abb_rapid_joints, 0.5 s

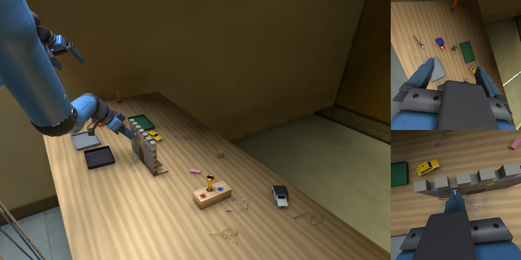R joints -29 19 61 -38 -67 77, 594 -72 913, 50 -37 -78, -59 -81 0, 3. L joints 0 17 113 0 -91 28, 631 218 1180, 64 0 -77, 36 -88 30, 94. Torso joints 845. Base. Camera -188 -654 1455, 82 30 -48, 36 -93 2
T_ROB_R: MoveAbsJ [-29.3,19.2,60.8,-38.2,-67.0,76.9], vmax, fine, tool0;
T_ROB_R: g_MoveTo 2.7;
T_ROB_L: MoveAbsJ [0.1,17.2,113.4,-0.1,-90.8,27.7], vmax, fine, tool0;
T_ROB_L: g_MoveTo 94.0;
Set_torso [845.0];
Set_base [0.0,0.0,0.0];

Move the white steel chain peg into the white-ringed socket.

T_ROB_R: MoveAbsJ [-29.4,19.1,60.9,-38.7,-66.9,77.1], vmax, fine, tool0;
T_ROB_R: g_MoveTo 15.7;
Set_base [-0.1,-0.1,0.0];
